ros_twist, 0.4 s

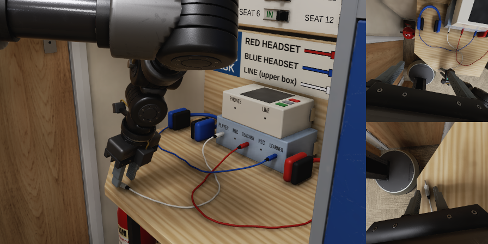R 424 -136 749, -11 37 -92, 96 28 0, 32. L 582 28 1084, 0 0 -100, 0 -100 0, 110. Camera 122 -839 1166, 51 78 -36, 84 -55 0

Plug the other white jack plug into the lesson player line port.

right_twist: {linear: {x: 0.002, y: 0.002, z: -0.024}, angular: {x: 0.00, y: 0.00, z: 0.00}}
right_gripper: {position: 0.032}
left_twist: {linear: {x: 0.000, y: 0.000, z: 0.000}, angular: {x: 0.00, y: 0.00, z: 0.00}}
left_gripper: {position: 0.110}
